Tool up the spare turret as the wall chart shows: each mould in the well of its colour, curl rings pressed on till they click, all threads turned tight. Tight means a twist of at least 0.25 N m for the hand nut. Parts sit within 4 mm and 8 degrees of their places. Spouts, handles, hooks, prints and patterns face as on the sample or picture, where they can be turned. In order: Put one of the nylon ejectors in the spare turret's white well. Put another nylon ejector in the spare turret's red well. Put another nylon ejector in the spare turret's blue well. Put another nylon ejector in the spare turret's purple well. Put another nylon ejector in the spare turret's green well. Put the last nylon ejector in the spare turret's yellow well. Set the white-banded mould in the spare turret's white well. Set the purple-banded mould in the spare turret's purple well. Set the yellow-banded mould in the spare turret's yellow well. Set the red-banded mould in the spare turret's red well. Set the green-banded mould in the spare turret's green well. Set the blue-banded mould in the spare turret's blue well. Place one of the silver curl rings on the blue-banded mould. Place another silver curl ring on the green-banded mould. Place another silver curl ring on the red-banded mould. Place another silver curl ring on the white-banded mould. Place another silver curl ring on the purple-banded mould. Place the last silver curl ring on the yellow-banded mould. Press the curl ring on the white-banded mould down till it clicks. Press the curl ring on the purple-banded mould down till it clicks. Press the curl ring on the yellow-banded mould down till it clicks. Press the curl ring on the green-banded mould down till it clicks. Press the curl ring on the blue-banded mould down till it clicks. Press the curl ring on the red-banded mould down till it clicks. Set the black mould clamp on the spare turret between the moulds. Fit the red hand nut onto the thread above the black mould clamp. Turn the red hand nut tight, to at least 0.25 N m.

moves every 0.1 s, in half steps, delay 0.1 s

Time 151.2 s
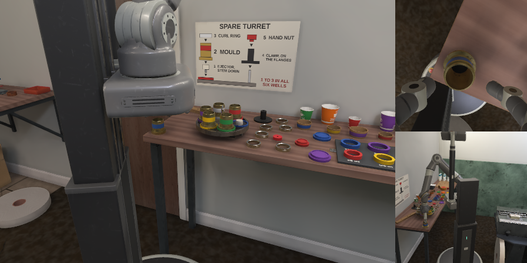C523 R458592521500600500600500502069t500453676i530622660m500545678r470625657e497439486

hold
hold
hold
R500510500t500503500i500503497m500497500
R500522500t500505500m500495500
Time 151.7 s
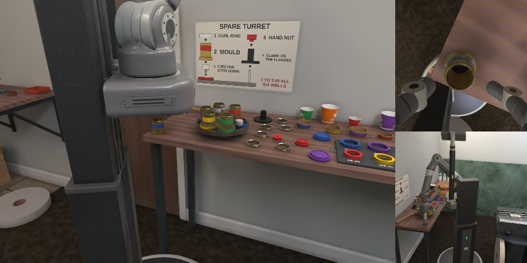C523 R458593522500600500600500503069t500453676i530622660m500545678r470625657e497439486

R500532500
R500536500t500505500m500495500
R500528500t500505500m500495500
R501520498t500505500m500495500
Rt500505500m500495500
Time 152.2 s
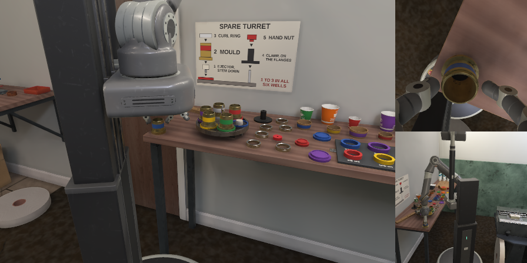C523 R458601522500600500600500503055t500459676i530621660m500538678r470625657e494444491

R500502500t500505500m500495500
Rt500499500m500495500
Rt500499500m500495500
Rt500501500m500499500
Rt500513497i500502498m500485496r500496503
R500494500t500524493i500498501m500469488r500493506
R500486500t500531490i500495504m500459482r500492506
